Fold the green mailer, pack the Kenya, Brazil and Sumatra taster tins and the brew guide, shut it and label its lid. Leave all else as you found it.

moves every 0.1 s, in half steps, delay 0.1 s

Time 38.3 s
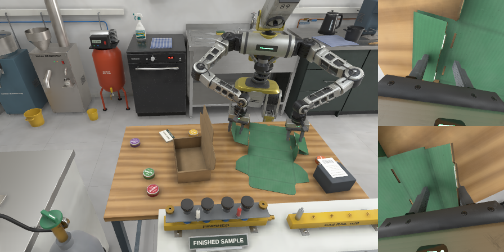C537 R564716520493600502403493522055e509638555 L643716503508600498403508521055e702630524

R534456493494500478500 L466456507505500524500
R534466493496500481500 L464464507504500519500e508484502
R532474492497500485500e498490498 L466474507503500515500
R524486495498500491500 L478486506
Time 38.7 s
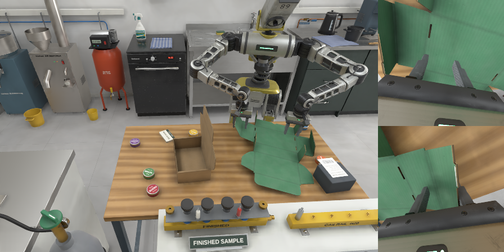C537 R571708519508600498403508522055e507636556 L636707504492600501403492522055e704627525

R507494497 L498496502502500502500
R479504504499498496500 L526504495501500504500
R451504510499500494500 L549506490502500509500
R437484515499500494500 L562484486503500507500
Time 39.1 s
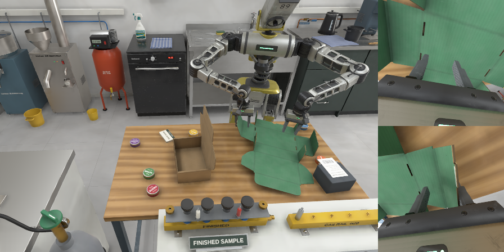C537 R570707519512599497403512521055e503636560 L638707504488599502403488522055e709627528

R437456515499500494500 L563456485501500504500
R453432509 L545432489
R474422505 L526422495
R498424500502500502500 L500422498500500498500
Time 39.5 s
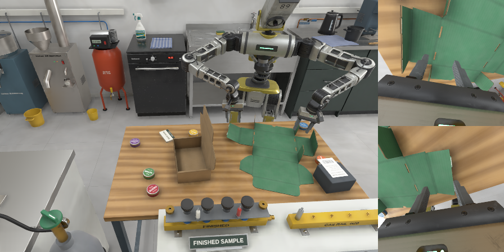C537 R559696521516599496404516522055e494629568 L648696502485599503404484522055e717622536

R513436499501500504500e508466481 L487436503501500496500
R513462499 L487462503
hold
hold
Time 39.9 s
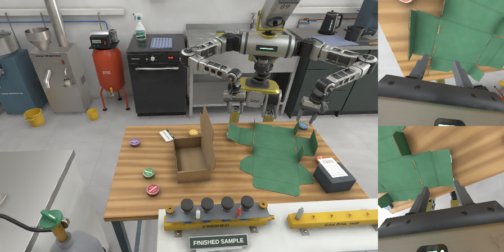C537 R560685521514599497403514522055e495624566 L647685502486599503403486522055e717619535

hold
hold
R491534502498502489500 L533528487498502498525e508502510
R482568506494502478500 L565554473499504496500e518504520
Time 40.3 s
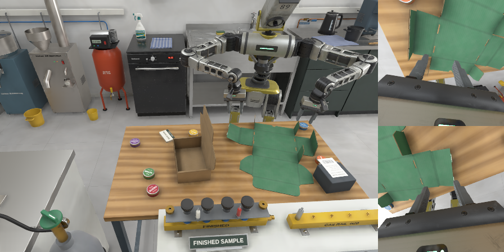C537 R560687521517599496404517522055e494626567 L649687501487599503403487522073e717619535

R476584509493502474500 L571572472499504496500
R480580508493504474500 L556582477499504496500
R493582503494504478500 L529594488497502493500
R508582500495502483500 L505600497497500493500
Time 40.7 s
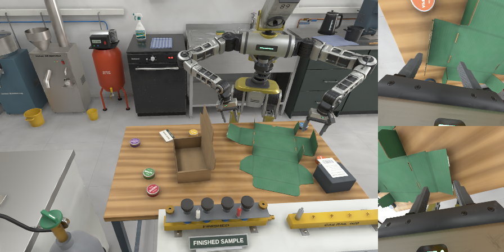C537 R556705523534594491409535523055e489635578 L661704496491600503404491525080e718624537

R517570495497500487500 L491590502
R522554494498500491500 L491574502498500498500
R519538496 L493554503
R515528497498500498500 L493536503
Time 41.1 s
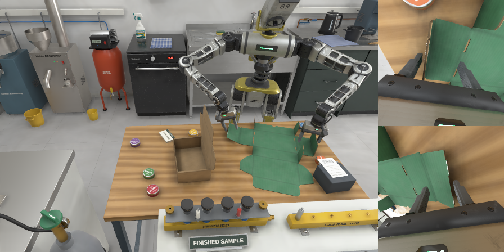C537 R560718522540591490412542522055e492642577 L660721497493600502403493525080e713631533

R511514498 L489520502498500498500e484504487
R509500498 L487508503
R505486497 L481502504
R500476498 L478502508500500500500
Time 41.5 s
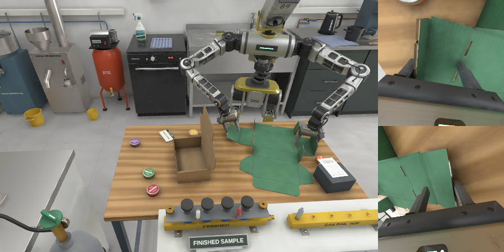C537 R562718521541591489412542522055e493643576 L658723497495600501403495525081e711631531

R498478500502498502500 L467502511
R498486500501498504500 L460502516502498502500
R501500496502498509500e508492481 L456500517
R503514496505498515500 L453500521502498502500
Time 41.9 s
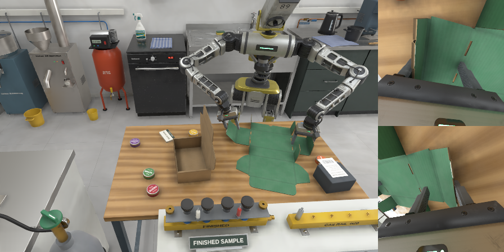C537 R561715521537592490410539522055e493640575 L651724499496600501403496523081e708633529

R500522498506498522500 L460500516
R496522501507498526500 L469500512500498502500
R496520501506498528500 L476500509
R498520500504498527500 L480500510
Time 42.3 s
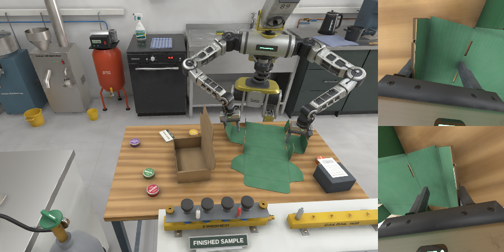C537 R561720521521598495405521522055e498641568 L645724502496600500403496522081e705634527

R500524498505500526500 L482500506
R502522498506500522500 L487500505
R504516499503500515500
R506508499502500509500 L491500502501500504500
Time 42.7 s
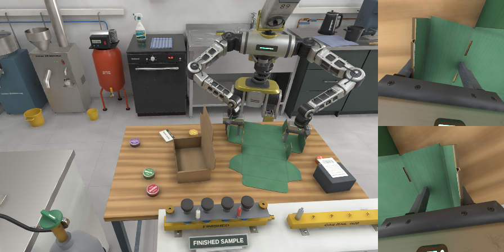C537 R561723521506600499403506522055e504642562 L643724502496600500403496522081e704634527

hold
L493500503
hold
hold
R505498497502500509500 L494494501499500494500
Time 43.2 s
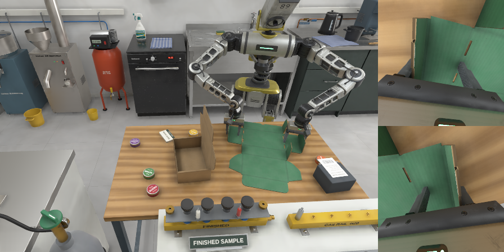C537 R561723521504600499403505522054e504643561 L643724503496600500403496522081e704634527

R507488495505500517500 L492488500497500483500
R509482494505500524500 L488480499496500479500
R513474495504500519500 L485474501495500483500
R521462496500498502500e512482482 L479460504498500498500
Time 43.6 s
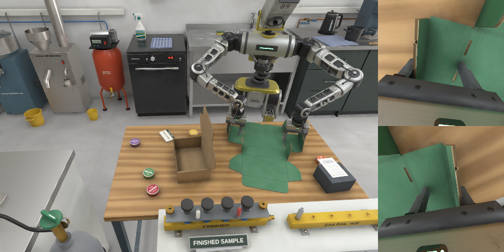C537 R562721520491600502403491522056e510641555 L643721502509600498403509522081e698633523

R530452494497498485500e490476498 L470450506503500515500
R537452491495500476500 L463446509505500526500
R540456492493500474500 L459452510507502526500
R543466491495500476500 L457462511505502524500e508484502
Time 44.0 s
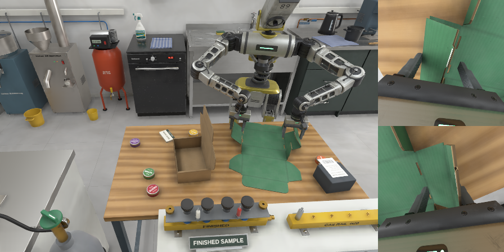C537 R567711519500600500402500522056e507637556 L638711503500600500402501521081e702630524

R539476492495500483500 L457472509504500519500e502488498
R526486495498500489500 L472484506e502500500
R509494498 L491494502501500506500e504502503
R481502504499500494500 L523502497501500506500
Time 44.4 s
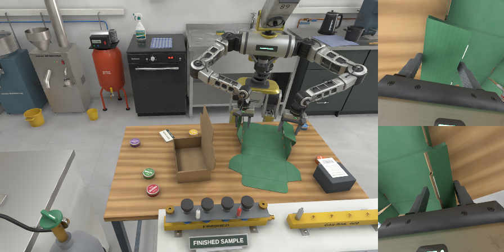C537 R573706518510600498403510522055e507637556 L631706505490600502403490521080e702629524

R453504511498500491500 L549502490503500507500
R437484515497500493500 L562482486503500507500
R437456515499500496500 L563456485501500506500
R453432511 L547432489
